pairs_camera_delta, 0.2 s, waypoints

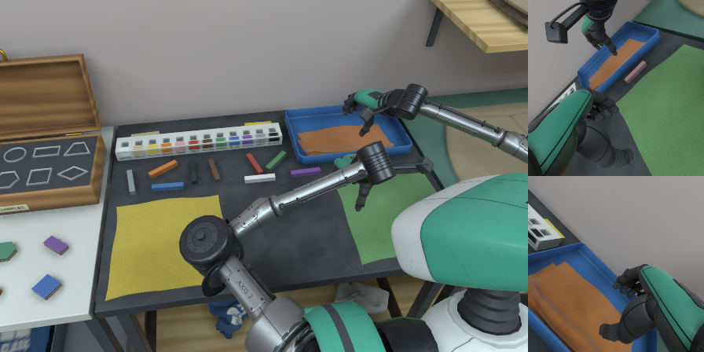R 249 -149 1148, -12 50 86, -41 -81 41, 62, tips 15 9 125, 21 85 126, 4 86 125, -12 86 122, -28 89 109. L 209 37 961, -1 69 72, 4 72 -69, 64, tips 15 -7 124, 21 -87 125, 4 -86 126, -13 -87 122, -28 -89 109. Base. Camera 1593, 1 -70 -72

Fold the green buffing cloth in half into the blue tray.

R: position x=+36 y=-1 z=-7 rotation rx=-1.2 ry=+1.1 rz=+0.3 grip=+2 thumb thumb_x=+0 thumb_y=-1 thumb_z=+0 index index_x=+0 index_y=+1 index_z=+0 middle middle_x=+0 middle_y=+1 middle_z=+0 ring ring_x=+0 ring_y=+1 ring_z=+0 little little_x=+0 little_y=+0 little_z=+0 | L: position x=+1 y=+2 z=+0 grip=-1 thumb thumb_x=+0 thumb_y=+0 thumb_z=+0 index index_x=+0 index_y=+0 index_z=+0 middle middle_x=+0 middle_y=+0 middle_z=+0 ring ring_x=+0 ring_y=+1 ring_z=+0 little little_x=+0 little_y=+0 little_z=+0 | base forward=+0 left=+0 turn_left=+0.0
